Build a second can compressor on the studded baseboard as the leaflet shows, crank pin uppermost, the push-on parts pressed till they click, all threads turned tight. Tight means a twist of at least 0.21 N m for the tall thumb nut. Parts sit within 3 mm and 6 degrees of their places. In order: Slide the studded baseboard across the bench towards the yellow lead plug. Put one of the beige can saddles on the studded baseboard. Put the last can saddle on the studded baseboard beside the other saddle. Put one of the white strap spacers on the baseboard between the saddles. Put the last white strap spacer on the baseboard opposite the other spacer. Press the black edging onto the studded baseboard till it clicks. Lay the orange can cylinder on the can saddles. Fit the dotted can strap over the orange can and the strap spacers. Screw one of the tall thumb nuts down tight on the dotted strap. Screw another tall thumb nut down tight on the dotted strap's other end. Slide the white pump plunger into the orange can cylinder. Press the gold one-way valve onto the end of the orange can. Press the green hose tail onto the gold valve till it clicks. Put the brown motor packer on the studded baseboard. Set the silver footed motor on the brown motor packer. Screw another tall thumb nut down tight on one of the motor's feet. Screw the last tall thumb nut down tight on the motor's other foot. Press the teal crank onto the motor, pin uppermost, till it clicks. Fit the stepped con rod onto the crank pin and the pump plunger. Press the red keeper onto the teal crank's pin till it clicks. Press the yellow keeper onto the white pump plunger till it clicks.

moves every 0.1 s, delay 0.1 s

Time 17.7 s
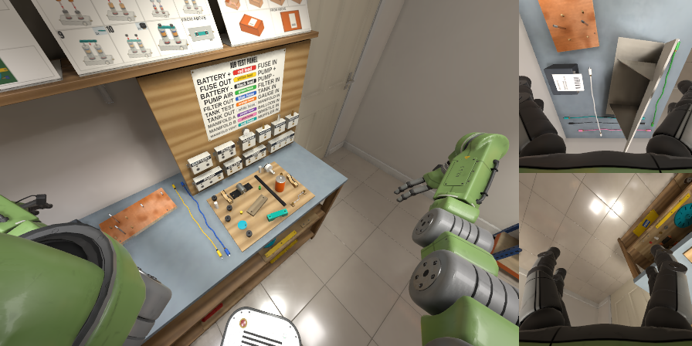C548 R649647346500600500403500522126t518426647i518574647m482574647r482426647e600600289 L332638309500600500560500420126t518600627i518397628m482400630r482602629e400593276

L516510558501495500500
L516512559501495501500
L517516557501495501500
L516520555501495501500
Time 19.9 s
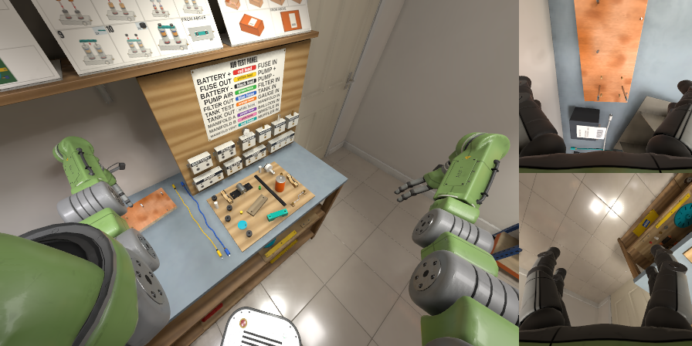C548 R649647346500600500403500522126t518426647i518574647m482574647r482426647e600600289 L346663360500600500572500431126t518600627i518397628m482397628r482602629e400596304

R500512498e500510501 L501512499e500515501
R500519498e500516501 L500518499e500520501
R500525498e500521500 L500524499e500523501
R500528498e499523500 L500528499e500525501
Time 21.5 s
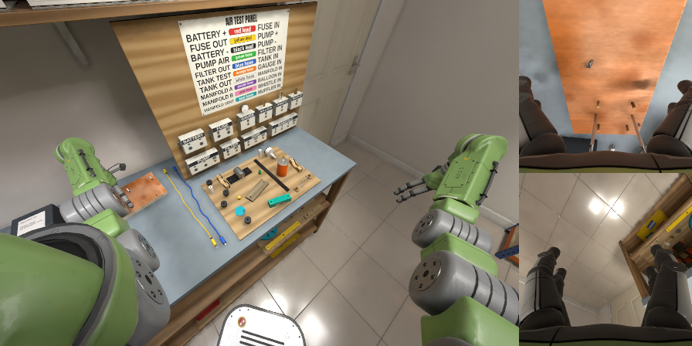C548 R649648346500600500403500522126t518426647i518574647m482574647r482426647e600599288 L346664360500600500572500431126t518600627i518397628m482397628r482602629e400596304

hold
hold
R499501498
hold
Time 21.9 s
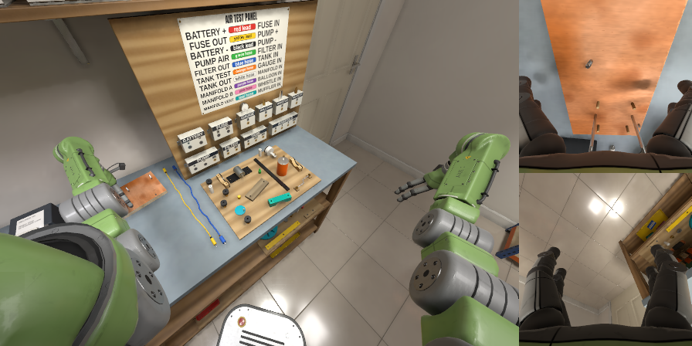C548 R649647346500600500403500522126t518426647i518574647m482574647r482426647e600600289 L346663360500600500572500431126t518600627i518397628m482397628r482602629e400597304

L502507499
L505520498500501500500
L507527498
L504524498
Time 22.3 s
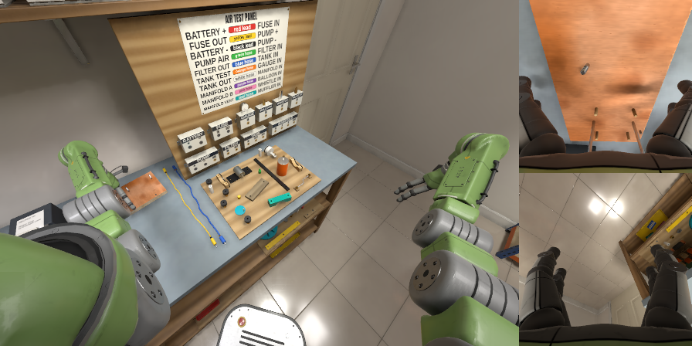C548 R649647346500600500403500522126t518426647i518574647m482574647r482426647e600600289 L347669359500600500572500430126t518600627i518397628m482397628r482602629e400599304

L501515499
L501507499
hold
hold
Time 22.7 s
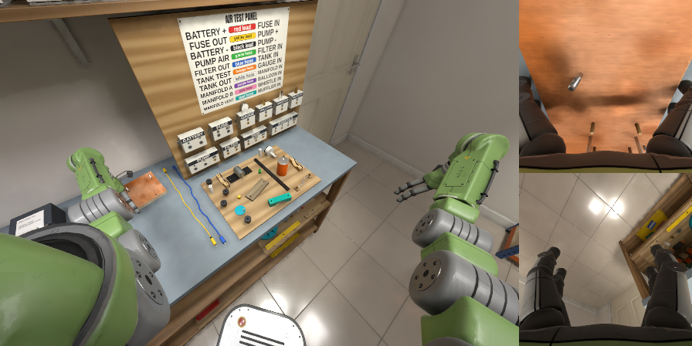C548 R649647346500600500403500522126t518426647i518574647m482574647r482426647e600600289 L348675360500600500572500430126t518600627i518397628m482397628r482602629e401602304

L500498498
hold
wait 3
L500498498t500494505i500507504m500507504r500493504
Li500513508m500513508r500488508
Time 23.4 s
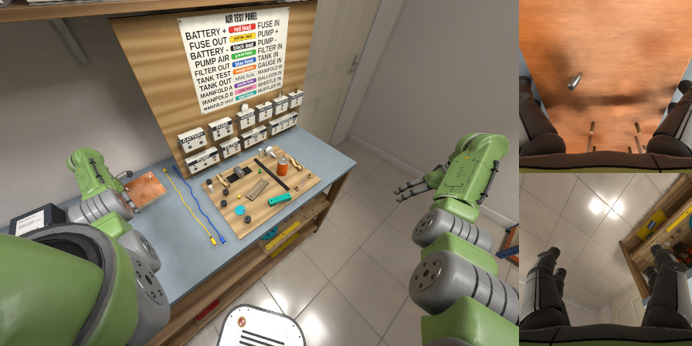C548 R649647346500600500403500522126t518426647i518574647m482574647r482426647e600600289 L348674359500600500572500430126t518600627i518397628m482397628r482602629e401602304

Lt500495505i500506503m500506503r500494503
Lt500496504r500501500
L501500499t500499500i500501501m500501501r500499501
Lt500491505i500516509m500516509r500484510
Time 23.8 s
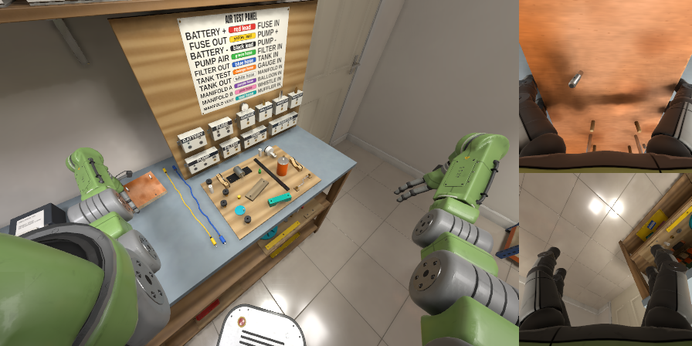C548 R649647346500600500403500522126t518426647i518574647m482574647r482426647e600600289 L347674359500600500572500430126t518595633i518406633m482406633r482598632e401602304

Lt500482509i500532514m500532514r500467516
Lt500475511i500544515m500544515r500456517
Lt500475511i500542514
Lm500541514r500457516
hold
Lr500458516
hold
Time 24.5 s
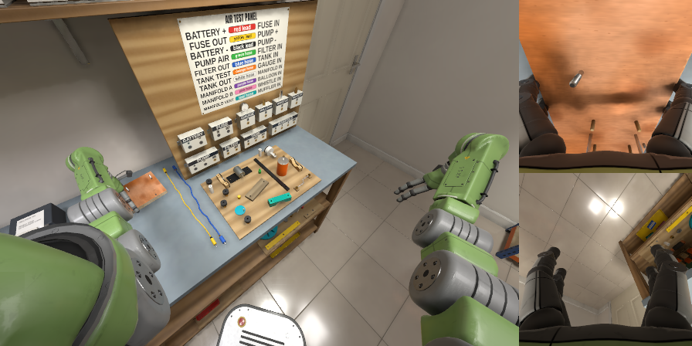C548 R649647346500600500403500522126t518426647i518574647m482574647r482426647e600600289 L347674360500600500572500430126t518592634i518409635m482409635r482594634e401602304

Lt500477510i500539514m500540514r500459515
Li500538514m500538514r500460515
L506501498500502500500t500478510i500537514m500537514r500462515
L514501497500503500500
L522501497500505500500t500480510i500536514m500536514r500463515
L526501497500505500500t500480509r500464514
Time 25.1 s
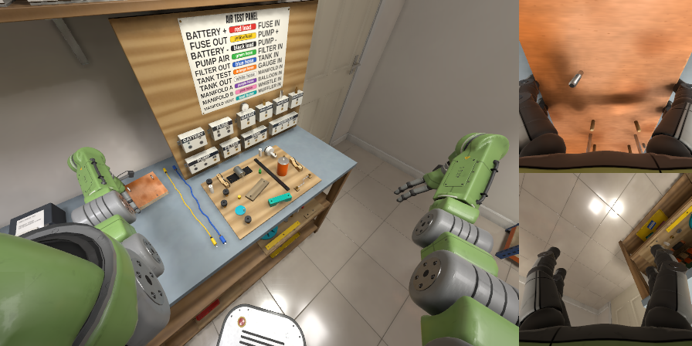C548 R649647346500600500403500522126t518426647i518574647m482574647r482426647e600600289 L351674359500600500570500428126t518592634i518408635m482408635r482594634e403603303

L528501496500506500500t500481509i500535513m500535513r500465514
L527501496500506500500i500534513m500534513
L525501496500505500500
L524501494500504499500
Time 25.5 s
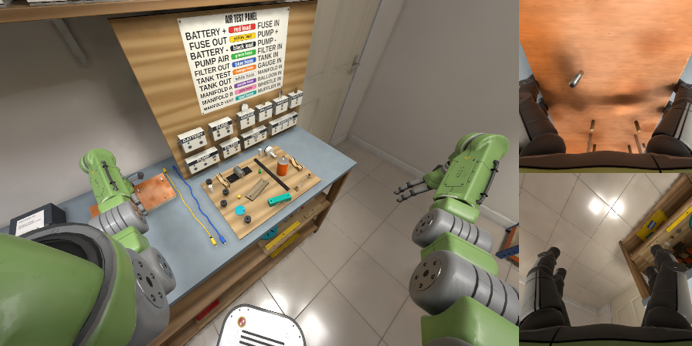C548 R649647346500600500403500522126t518426647i518574647m482574647r482426647e599600289 L360674358499600500564500423126t518592633i518409635m482409635r482594634e410609299

L522501489500503499500t500480509i500535513m500535513r500464515
L520501484
L515501484500501500500i500537514m500537514r500462515
L508501490t500479510i500538514m500538514r500461515
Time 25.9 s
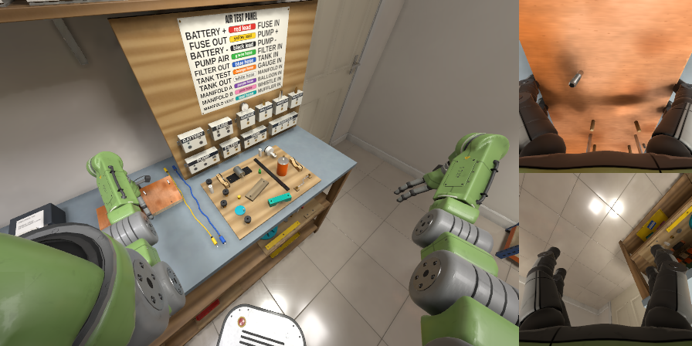C548 R649647346500600500403500522126t518426647i518574647m482574647r482426647e600600289 L369674354500600500561500421126t518592633i518408635m482408635r482594634e417613294

hold
hold
hold
hold
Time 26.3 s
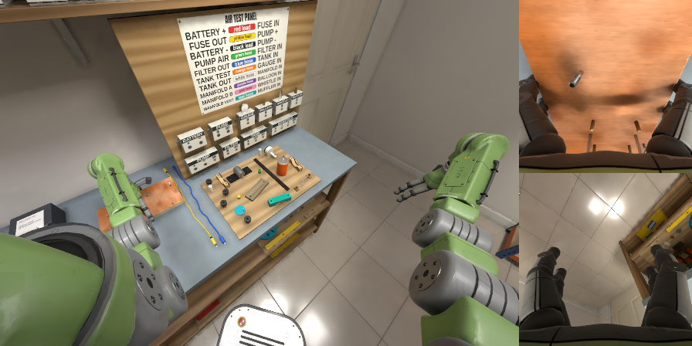C548 R649647346500600500403500522126t518426647i518574647m482574647r482426647e600600289 L369674352500600500561500421126t518592634i518409635m482408635r482594634e418614292

L508501489
L516501479t500480509i500537513m500537513r500462515
L520501472
L522501470
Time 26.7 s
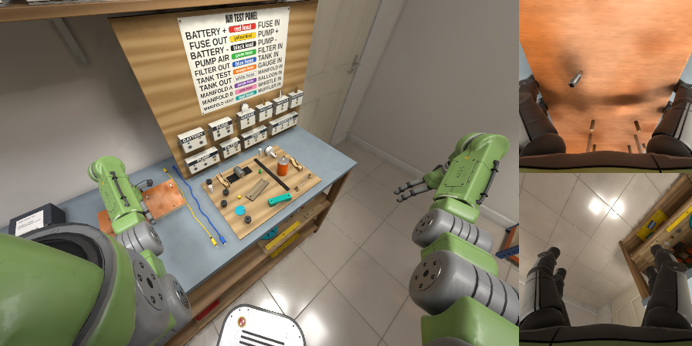C548 R649647346500600500403500522126t518426647i518574647m482574647r482426647e600600288 L373674347500600500561500421126t518592634i518408635m482408635r482593634e421616288

L522501470
L522501472t500479510i500539514m500539514r500460515e520511476
L521501472e520511476
L521501473
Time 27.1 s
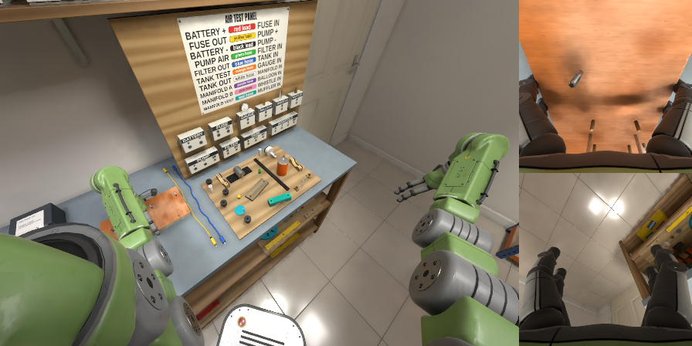C548 R649647346500600500403500522126t518426647i518574647m482574647r482426647e600600289 L382673337500600500561500421126t518592634i518409635m482408635r482593634e429620278

L519501474
L517501476
L511501484
Lt500480509i500538514m500538514r500462515
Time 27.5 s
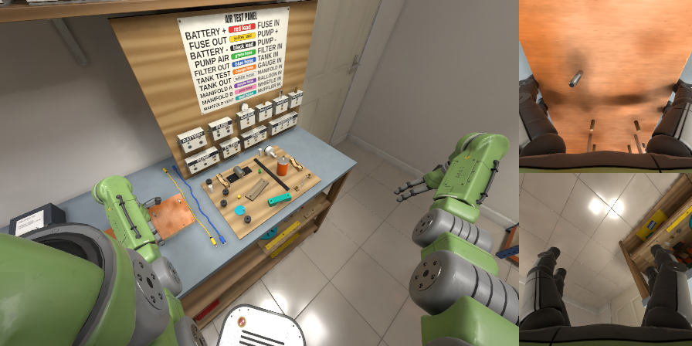C548 R649647346500600500403500522126t518426647i518574647m482574647r482426647e600600289 L389673327500600500561500421126t518592634i518409635m482408635r482593634e437622269

hold
hold
B499499500
B495494500
B486484500
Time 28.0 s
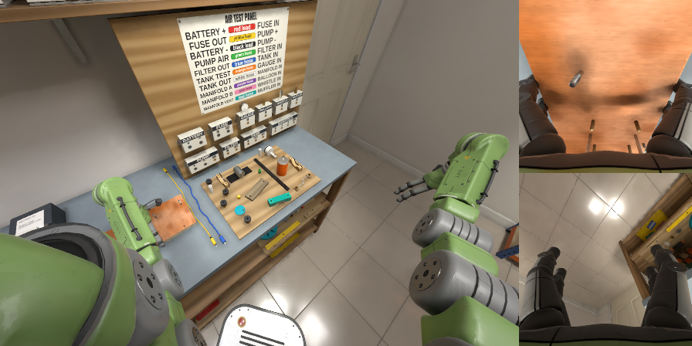C548 R649647346500600500403500522126t518426647i518574647m482574647r482426647e599600289 L389673327500600500561500421126t518592634i518409635m482409635r482593634e438622268

B477472499
Lt500478510i500539514m500539514 B468462499
B463456499
B460453499
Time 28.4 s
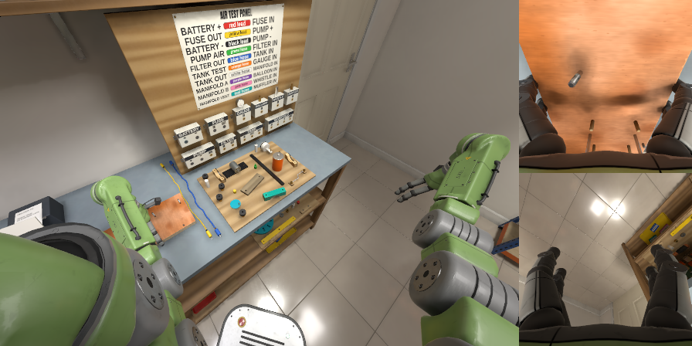C548 R650647344500600499403501522126t518426647i518574647m482574647r482426647e602600286 L390673326500600500561500421126t518591634i518408634m482408634r482593634e440622265

B462455499
Lt500479509i500537514m500537514r500464514 B466459500
B473467500
B481478500
